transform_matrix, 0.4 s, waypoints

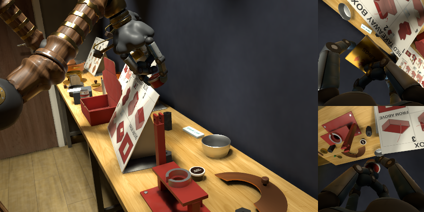R 645 -246 341, 43 -4 -90, 75 57 34, 0, tips 0 17 153, 31 0 186, 0 -24 112, -31 0 186. L 695 93 366, 51 0 -86, -86 0 -51, 0, tips 0 -15 157, 72 0 181, 0 25 112, -73 0 181. Base. Camera 413 -1114 566, 25 91 -34, 96 -29 -6
right matrix: -0.503 0.748 0.432 0.645 0.819 0.573 -0.038 -0.246 -0.276 0.335 -0.901 0.341; gripper: 0.000; thumb: 0.000 0.017 0.153; index: 0.031 0.000 0.186; middle: 0.000 -0.024 0.112; ring: -0.031 0.000 0.186
left matrix: -0.003 -0.860 0.511 0.695 -1.000 0.003 -0.001 0.093 -0.001 -0.511 -0.860 0.366; gripper: 0.000; thumb: 0.000 -0.015 0.157; index: 0.072 0.000 0.181; middle: 0.000 0.025 0.112; ring: -0.073 0.000 0.181
base: 0.000 0.000 0.000

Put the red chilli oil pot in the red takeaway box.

right matrix: -0.502 0.748 0.434 0.644 0.818 0.574 -0.043 -0.243 -0.281 0.334 -0.900 0.343; thumb: 0.000 0.021 0.148; index: 0.026 0.000 0.185; middle: 0.000 -0.026 0.114; ring: -0.026 0.000 0.185
left matrix: -0.004 -0.859 0.513 0.693 -1.000 0.002 -0.005 0.097 0.004 -0.513 -0.859 0.367; thumb: 0.000 -0.020 0.152; index: 0.065 0.000 0.180; middle: 0.000 0.026 0.114; ring: -0.064 0.000 0.180
base: -0.058 0.088 0.068
